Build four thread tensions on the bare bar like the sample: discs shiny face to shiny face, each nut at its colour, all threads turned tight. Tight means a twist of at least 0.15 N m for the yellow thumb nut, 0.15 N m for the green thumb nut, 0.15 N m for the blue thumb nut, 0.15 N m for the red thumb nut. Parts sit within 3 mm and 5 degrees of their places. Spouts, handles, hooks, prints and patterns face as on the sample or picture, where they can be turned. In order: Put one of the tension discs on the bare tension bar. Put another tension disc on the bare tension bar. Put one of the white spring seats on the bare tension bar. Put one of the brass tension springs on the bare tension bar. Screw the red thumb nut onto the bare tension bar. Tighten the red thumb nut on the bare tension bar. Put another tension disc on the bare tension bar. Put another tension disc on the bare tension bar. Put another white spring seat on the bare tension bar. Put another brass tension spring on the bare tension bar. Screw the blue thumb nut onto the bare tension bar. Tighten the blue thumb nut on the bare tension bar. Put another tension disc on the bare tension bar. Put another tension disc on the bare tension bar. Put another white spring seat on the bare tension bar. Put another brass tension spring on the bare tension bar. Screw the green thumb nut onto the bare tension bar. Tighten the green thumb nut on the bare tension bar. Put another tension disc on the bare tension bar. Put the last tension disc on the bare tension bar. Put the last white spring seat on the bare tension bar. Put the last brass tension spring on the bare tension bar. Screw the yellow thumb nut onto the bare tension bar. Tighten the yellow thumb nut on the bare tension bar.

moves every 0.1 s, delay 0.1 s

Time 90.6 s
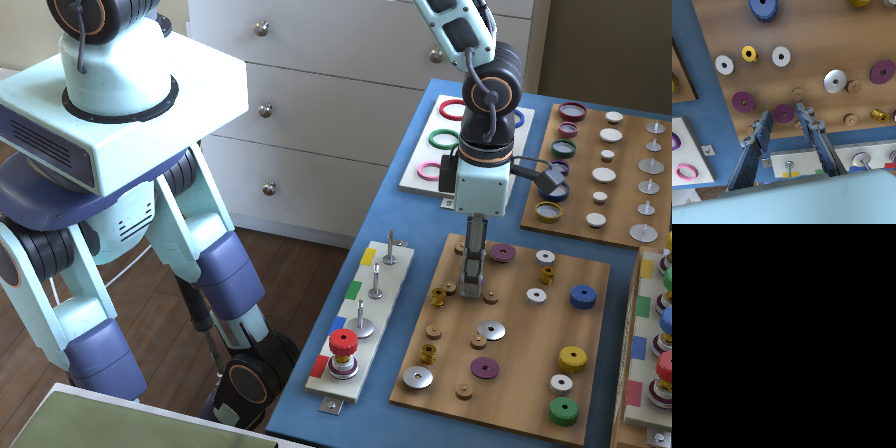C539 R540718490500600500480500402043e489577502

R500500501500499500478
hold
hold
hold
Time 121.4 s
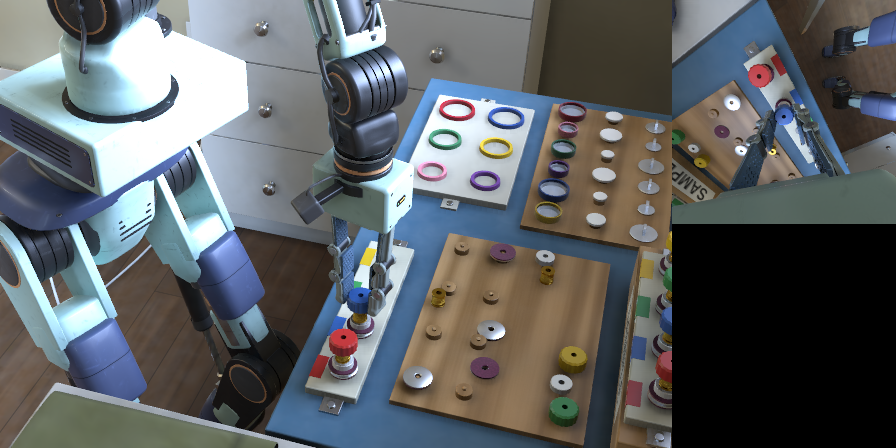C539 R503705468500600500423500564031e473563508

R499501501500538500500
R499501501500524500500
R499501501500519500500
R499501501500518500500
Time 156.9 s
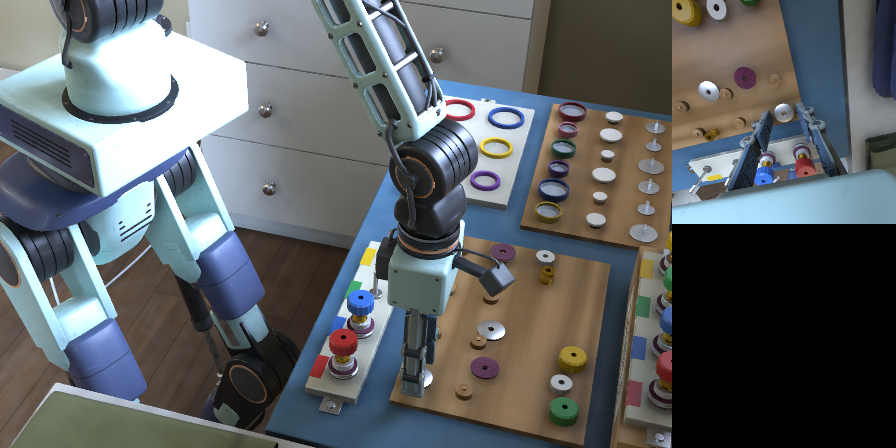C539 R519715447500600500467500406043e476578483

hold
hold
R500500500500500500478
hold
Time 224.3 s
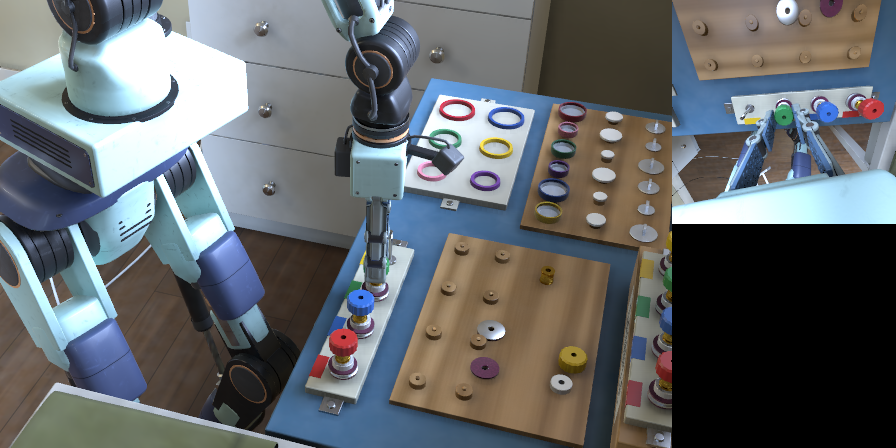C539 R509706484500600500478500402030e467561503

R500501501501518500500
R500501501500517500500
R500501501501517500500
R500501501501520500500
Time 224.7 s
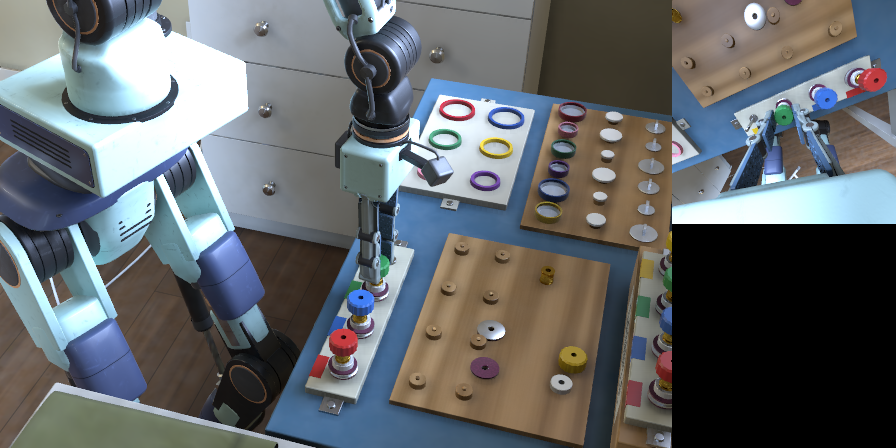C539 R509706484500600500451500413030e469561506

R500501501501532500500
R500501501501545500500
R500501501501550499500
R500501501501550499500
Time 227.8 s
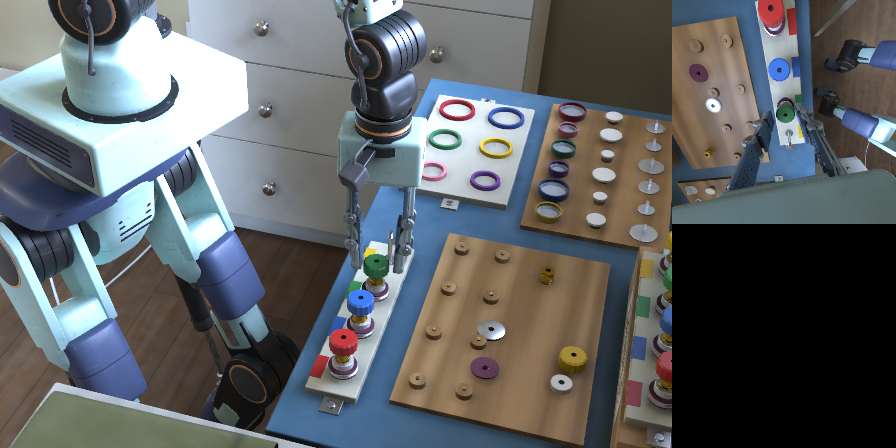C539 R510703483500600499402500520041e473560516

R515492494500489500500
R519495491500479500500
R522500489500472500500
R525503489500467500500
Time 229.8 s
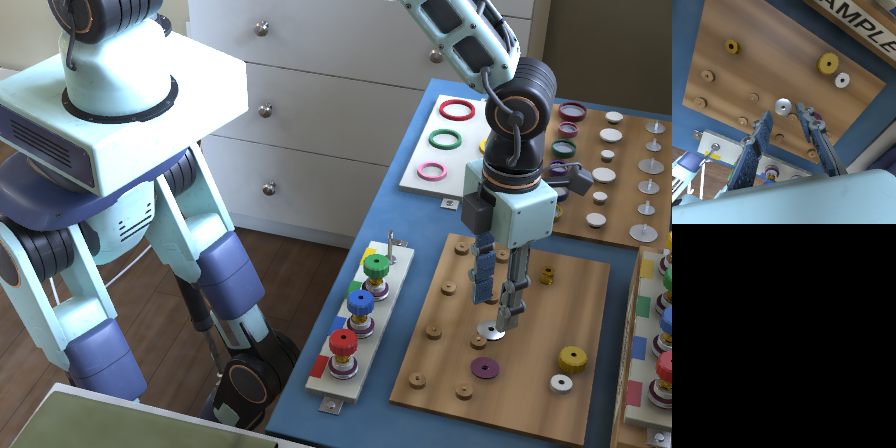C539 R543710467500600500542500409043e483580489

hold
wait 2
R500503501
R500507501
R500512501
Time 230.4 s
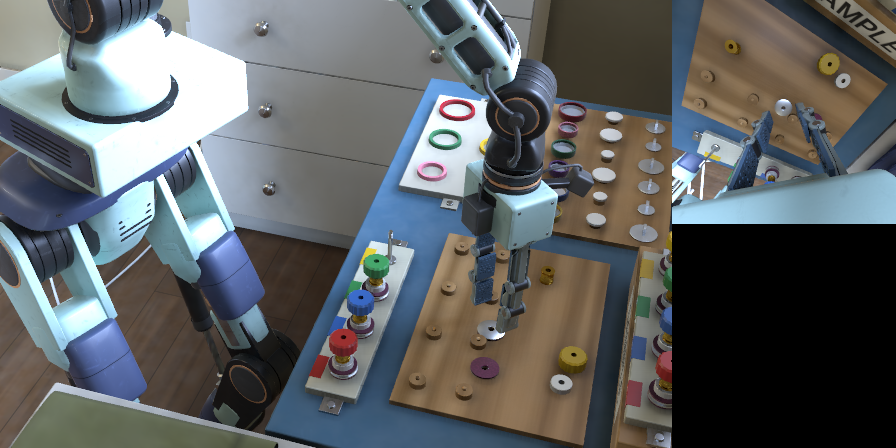C539 R543711467500600500542500409043e484580489

R500514500
R500513500
R501509500
R500506500
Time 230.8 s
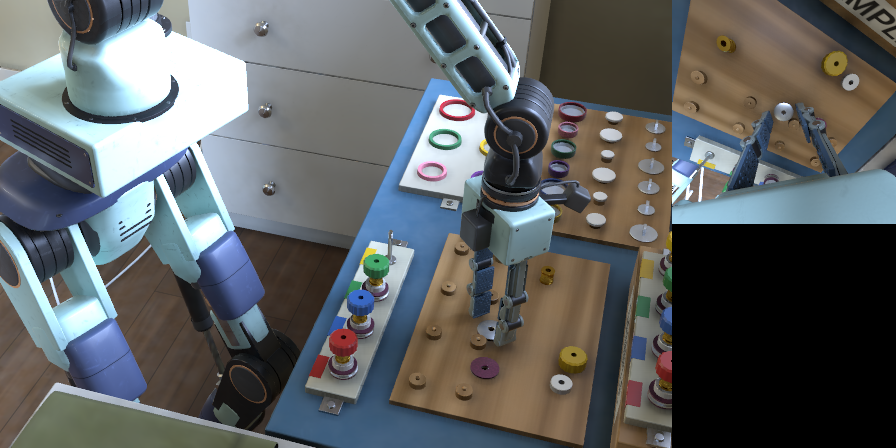C539 R543716467500600500542500409043e486583488

R500504500
hold
hold
R500500500500500500478
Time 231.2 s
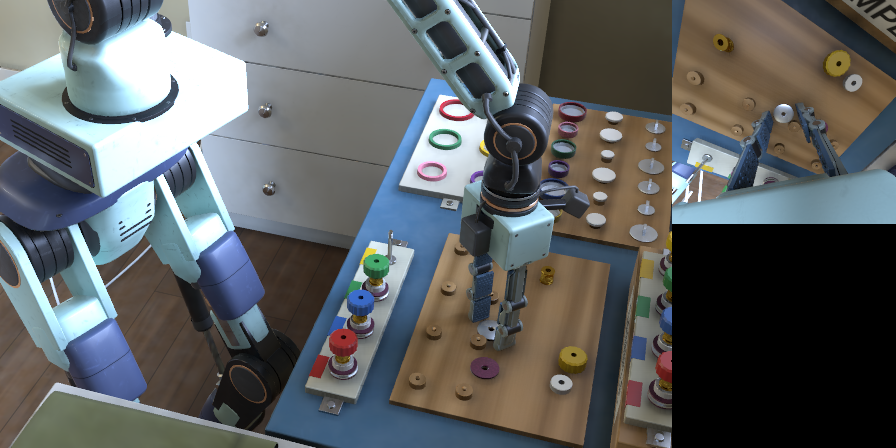C539 R543718467500600500542500409043e487584487

hold
hold
hold
hold
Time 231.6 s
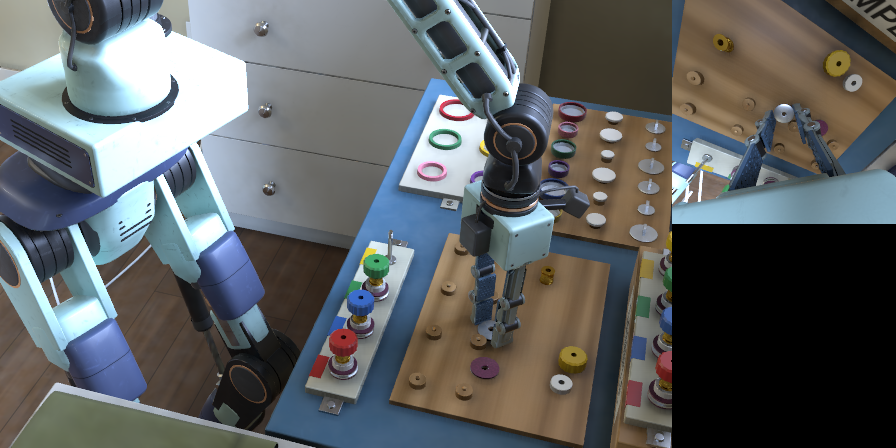C539 R543718467500600500542500409033e487584487

hold
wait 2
R500495500
R500488501
R498479503500502500500
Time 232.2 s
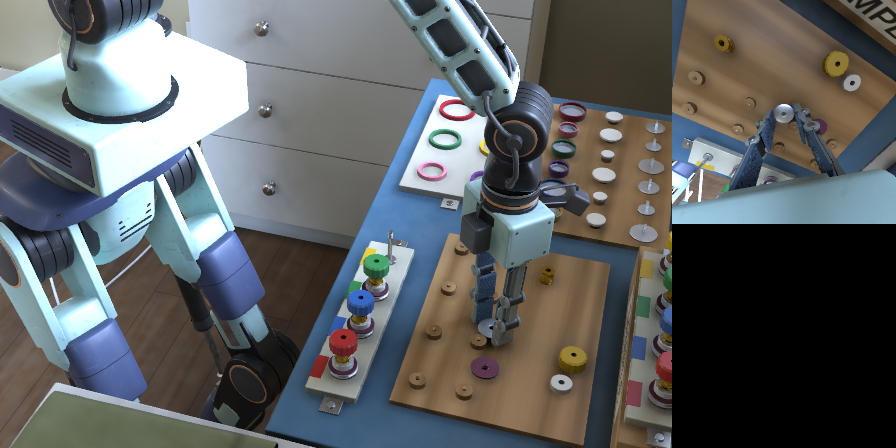C539 R544716467500600500542500409032e486584487

R494474506500505500500
R484473516500510500500
R475477527500515500500
R469482534500518500500
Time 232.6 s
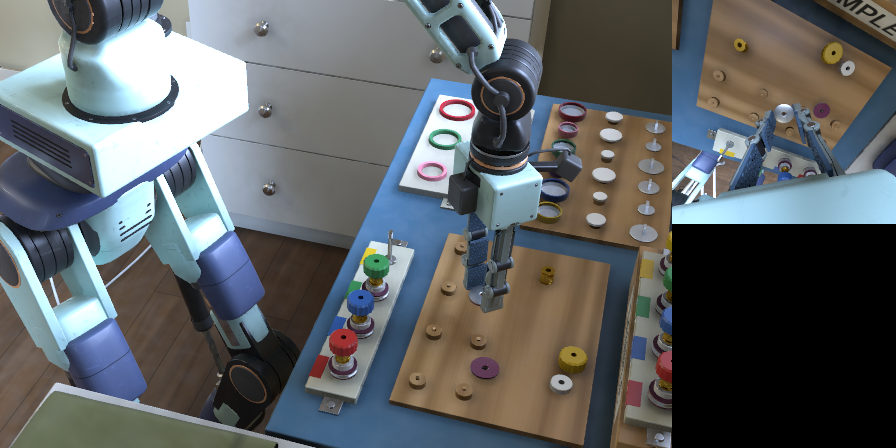C539 R539705473501600500531500405032e481575492

R466487536501520501500
R465492536501522501500
R467497536501522501500
R470502533500522501500
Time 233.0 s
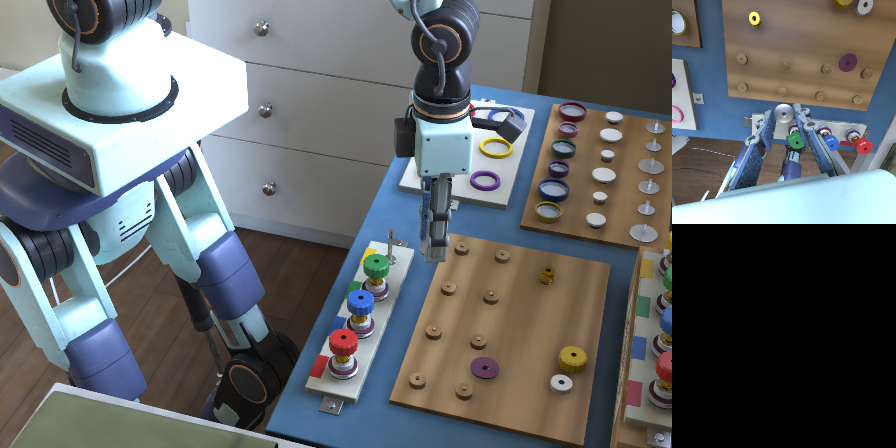C539 R524700489501600500499500400032e472563505

R476505527500520501500
R483504519501517501500
R490503511501514500500
R495502505501508500500
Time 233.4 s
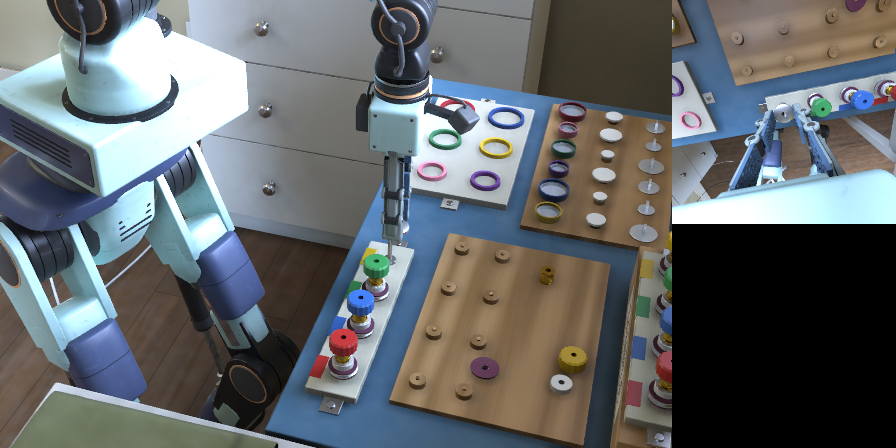C539 R515702499500600500471500404032e469559513

hold
R500500500
hold
hold
hold
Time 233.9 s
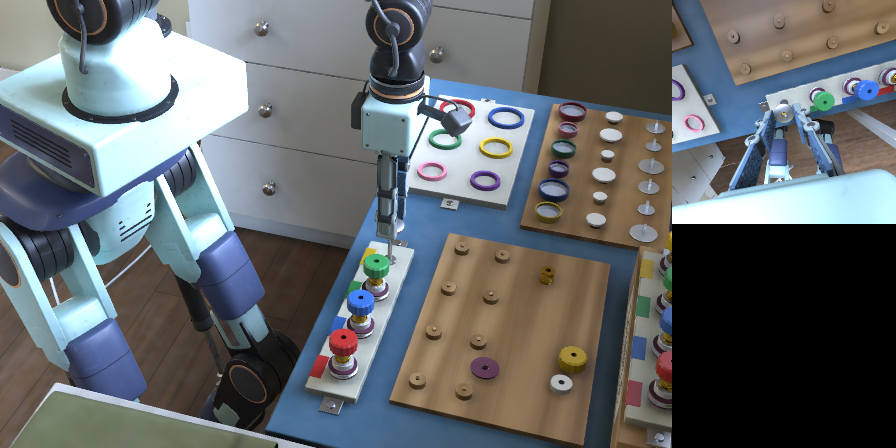C539 R514702500500600500467500406032e468558514

hold
R500501500
R500503500
R500503500
R500503500
R500504500
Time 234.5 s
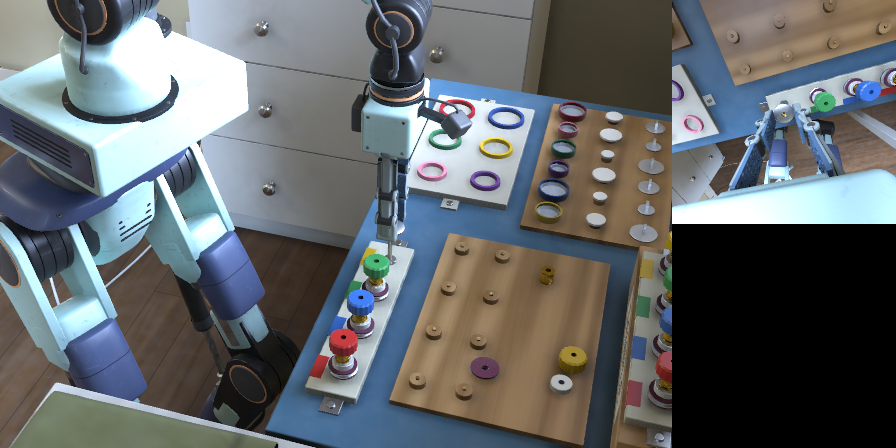C539 R515703500500600500467500406032e469559514

R500506500
R500510500
R500514500
R500519500
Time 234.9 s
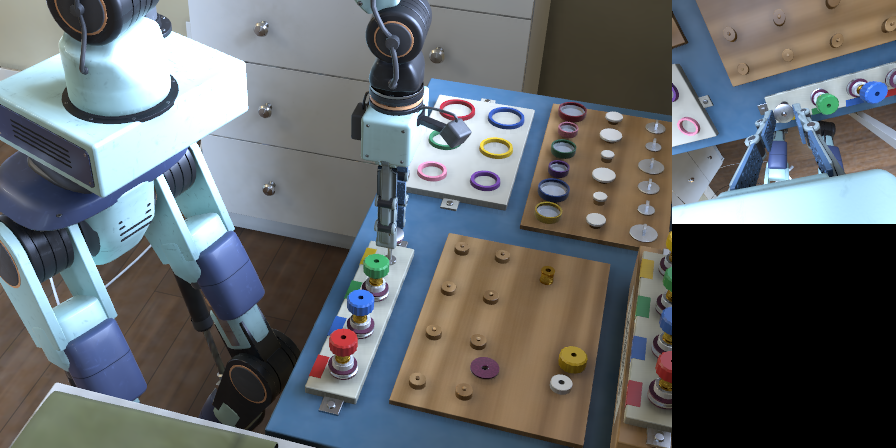C539 R515707500500600500467500406032e471560513

R500521500
R500518500
R500512500
R500506500
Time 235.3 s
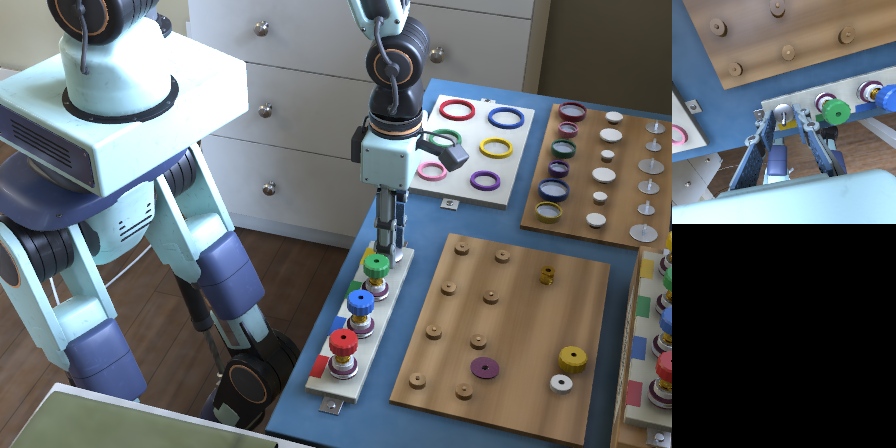C539 R514715500500600500467500406032e478565511

hold
hold
R500500501500500500510
hold
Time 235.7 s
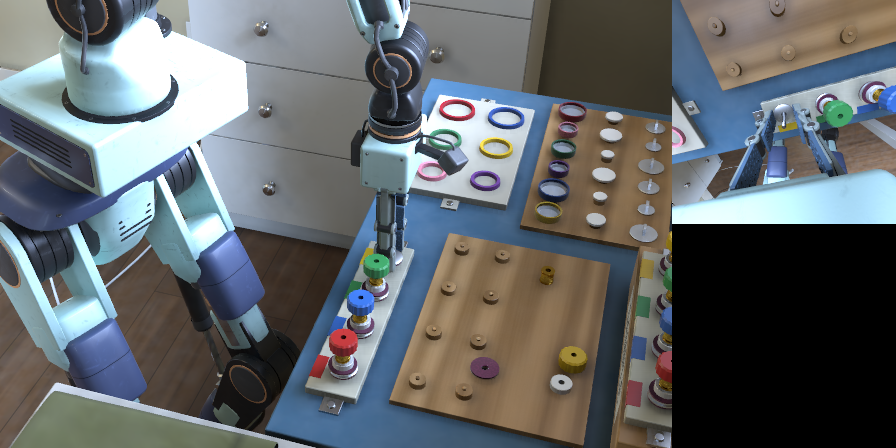C539 R514716500500600500467500406033e479566510

R500500500
hold
hold
hold
R500495500
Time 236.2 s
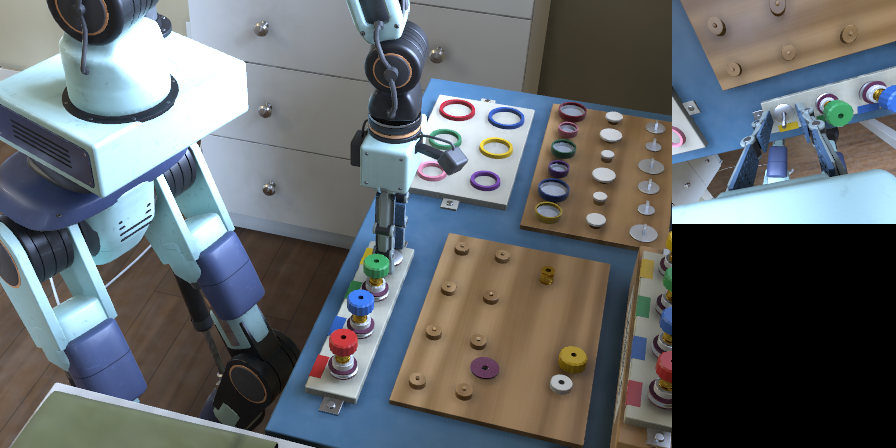C539 R514716500500600500467500406043e479566510

R501488500
R501477499
R504470496500501500500
R510472484500504500500
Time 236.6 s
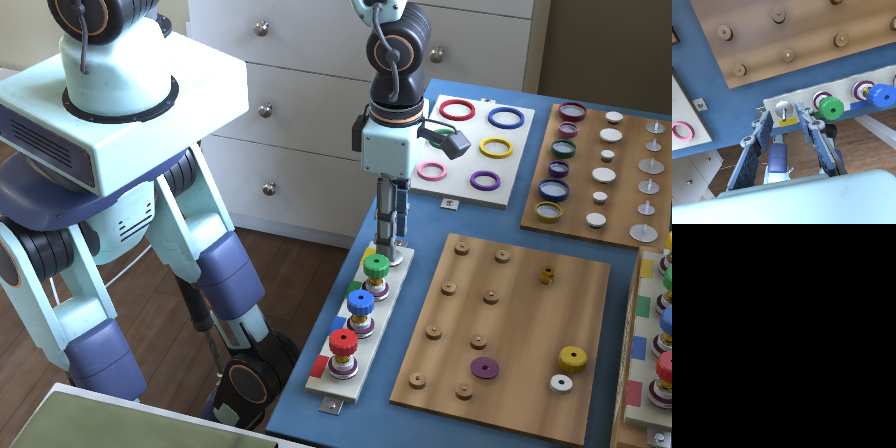C539 R515708500500600500467500406043e475563512

R517479469500508500500
R521490458500515501500
R524499454500521501500
R524506454500525500500
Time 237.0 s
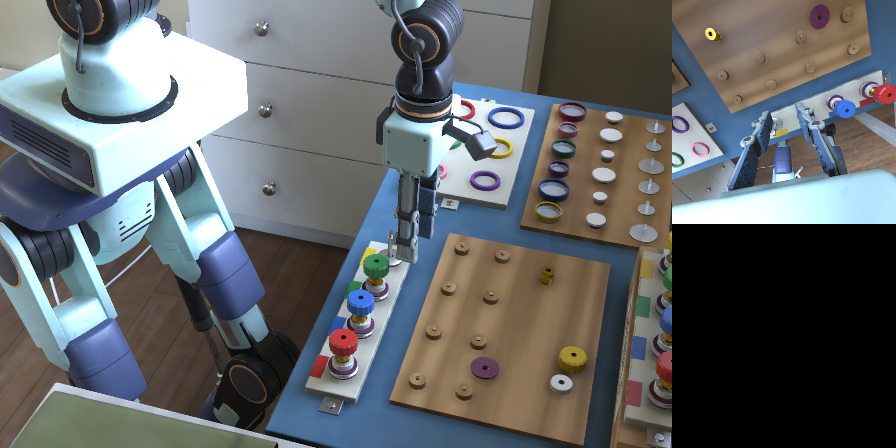C539 R522701486500600500451500413043e472561509

R524510453500528499500
R523513454500530499500
R522515456499530500500
R520515461499529500500
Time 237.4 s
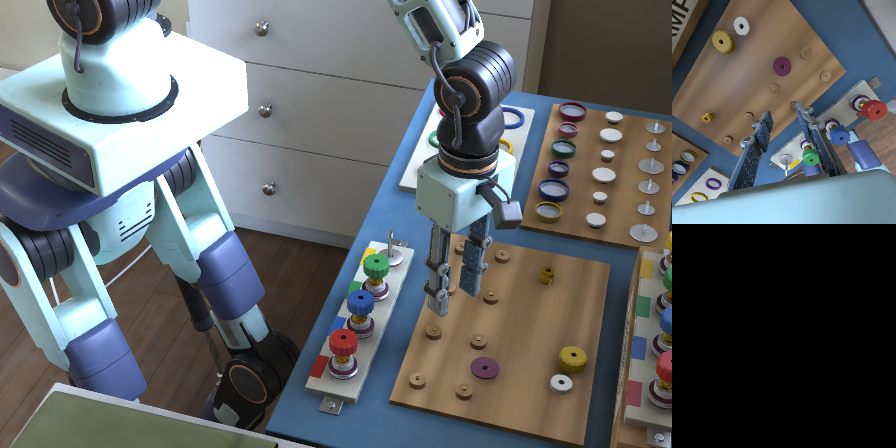C539 R532705465500600501419500442043e481571501

R516513468499526499500
R511509477499522499500
R508505486499518499500
R504502494499510499500
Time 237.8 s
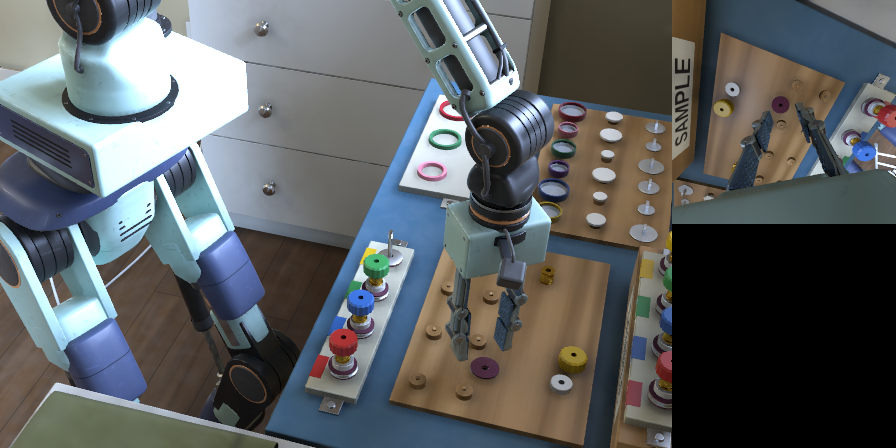C539 R538710452500600500403500476043e489581495

R501501498500503500500
hold
hold
hold
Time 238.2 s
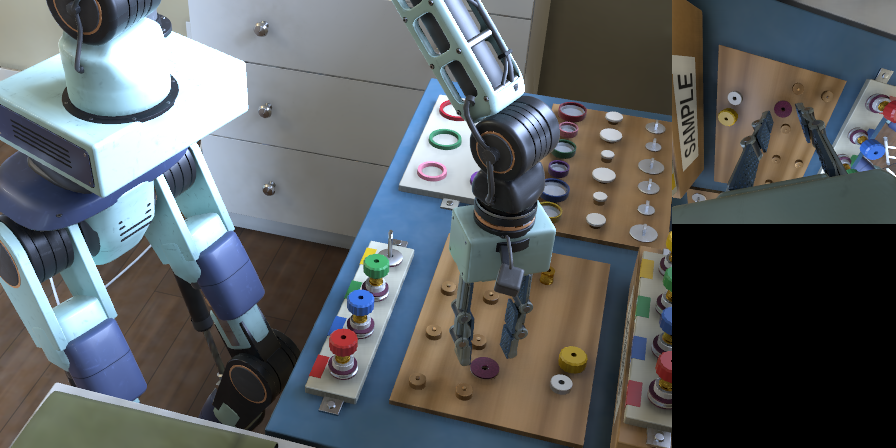C539 R539711451500600500402500481043e490583495

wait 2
R501503501
R501506501
R501510501
R500512501
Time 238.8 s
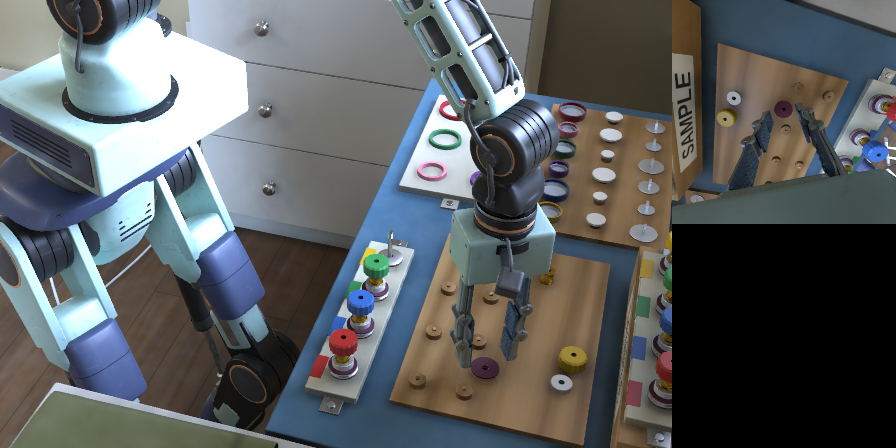C539 R539713451500600500402500481043e491583495

R500511500
R500508500
R500505500
R500503500
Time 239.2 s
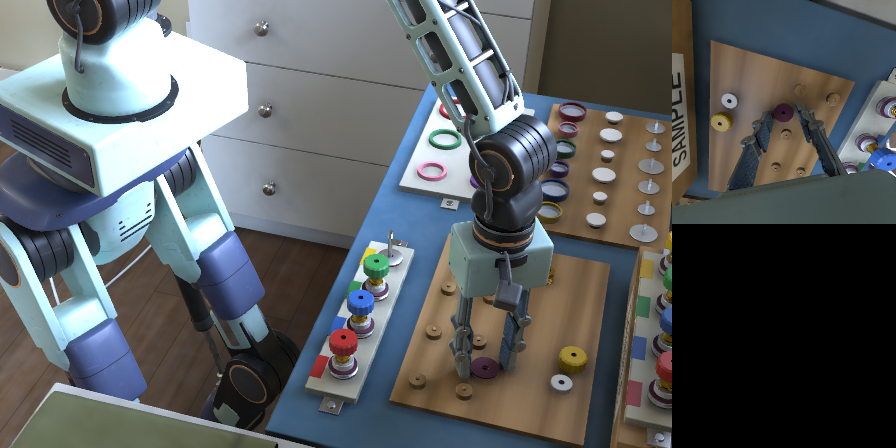C539 R539717451500600500402500481043e492586494

hold
hold
R500500500500501500478
hold
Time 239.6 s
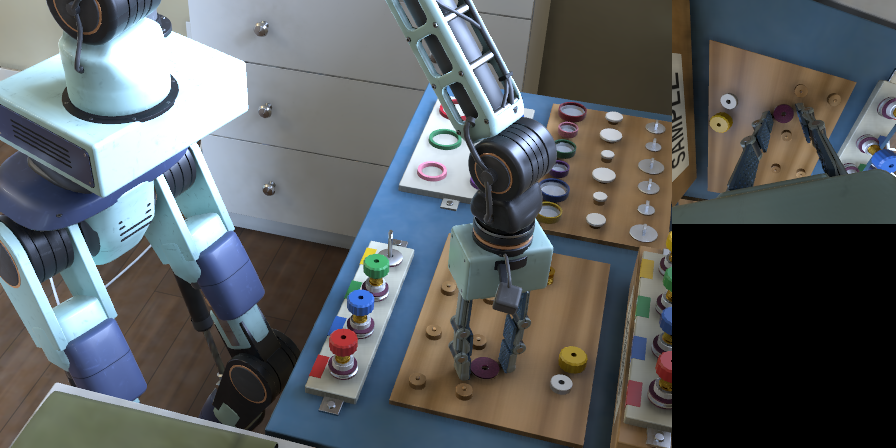C539 R539717451500600500402500481043e493586494

hold
hold
hold
hold
hold
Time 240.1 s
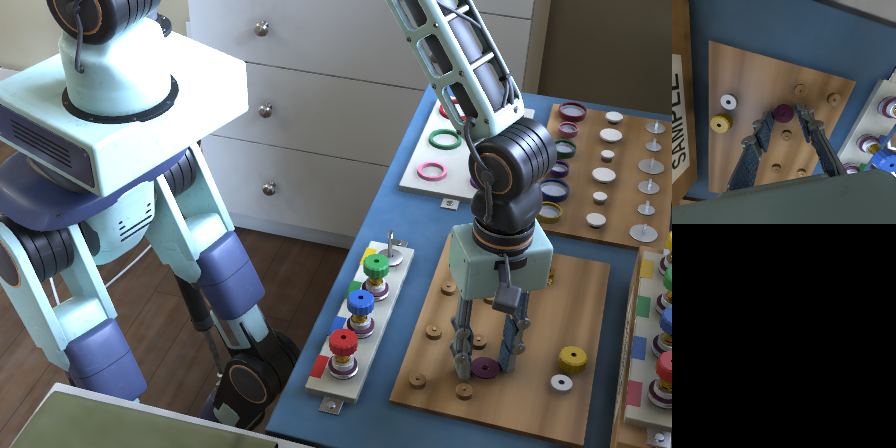C539 R539717451500600500402500482038e493586494

hold
hold
hold
R500495500
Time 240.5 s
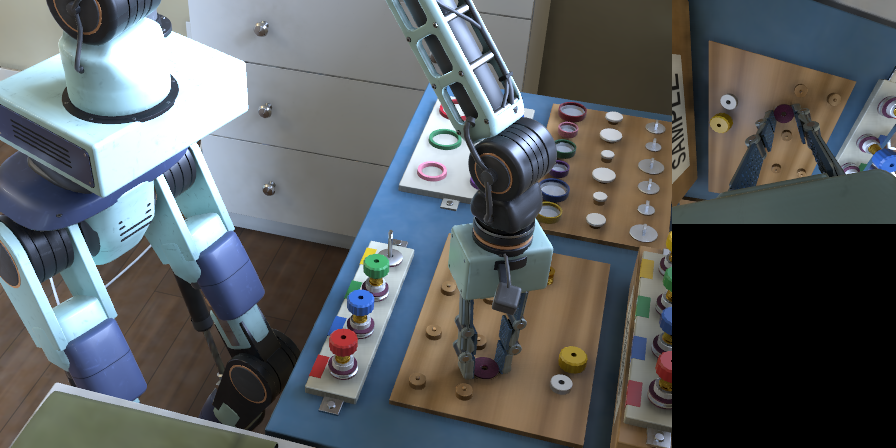C539 R539717451500600500402500482032e493586494

R500489501500499500500
R498480503500497500500
R496473507500495500500
R490474519500490500500
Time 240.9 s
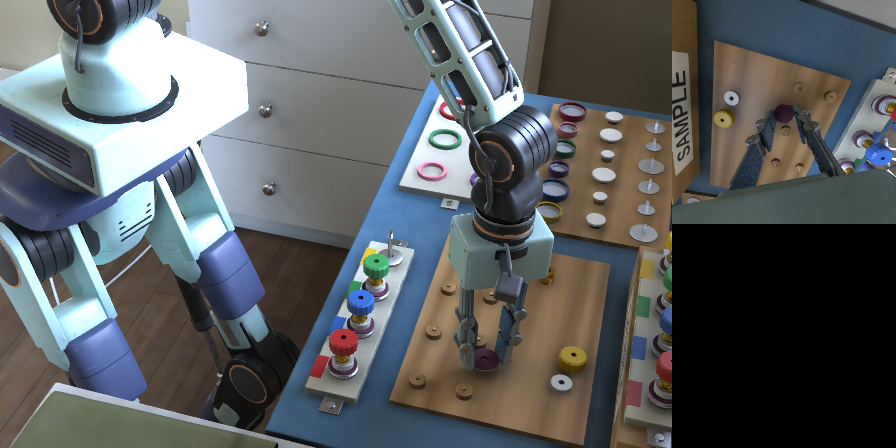C539 R539713452500600500402500480032e491583495

R482479533500484500500
R478484541500480500500
R477487543500477501500
R477490543500475501500
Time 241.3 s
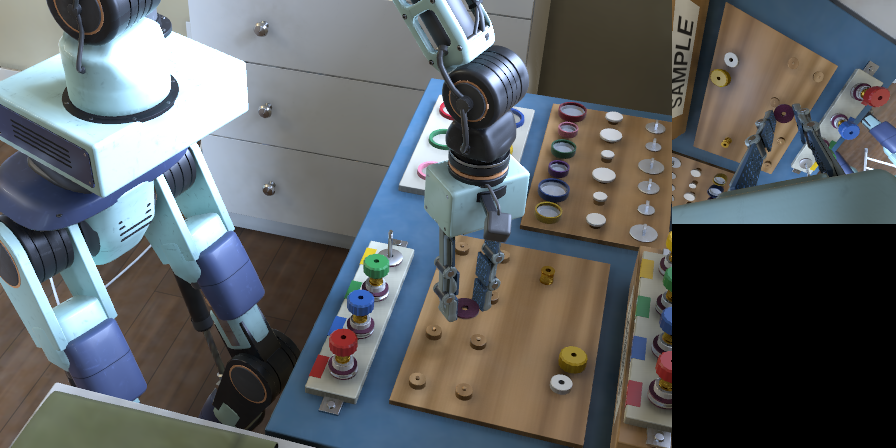C539 R532703465501600500409501459032e482571502

R476492544500474501500
R476496545500474501500
R477501543501475501500
R480504538501476501500
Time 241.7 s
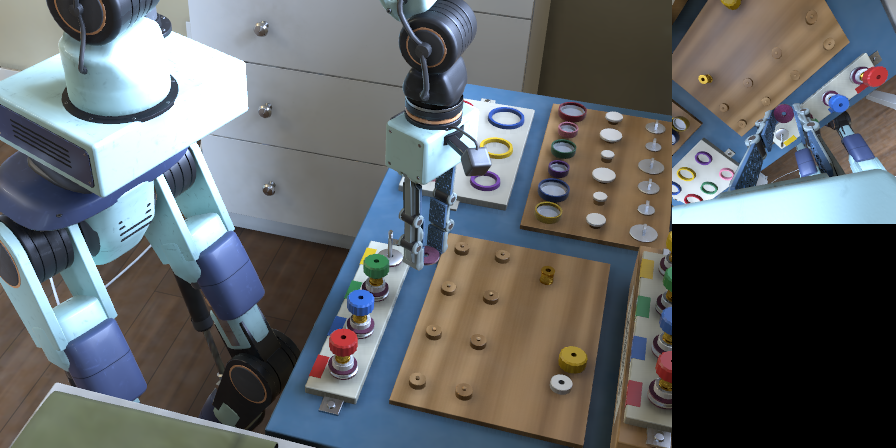C539 R522699484501600499431500427032e473561511

R484505531501478501500
R489505523500481501500
R493503514500485500500
R496501507501492500500
